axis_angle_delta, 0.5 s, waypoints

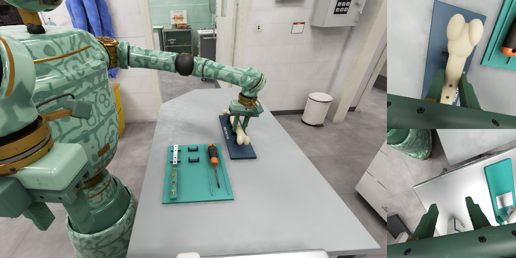R 411 -323 1101, 0 -1 -100, 98 21 0, 51. L 605 274 908, -13 -4 -99, -94 -32 13, 26. Base. Camera 634 -413 1345, -26 80 -54, 95 29 -3

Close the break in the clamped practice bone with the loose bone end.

right position: -0.1 0.0 0.0
left position: 0.3 0.0 -0.8; rotation: 0.35 -0.94 0.03 1.3; gripper: 1.6
base: 0.0 0.0 0.0
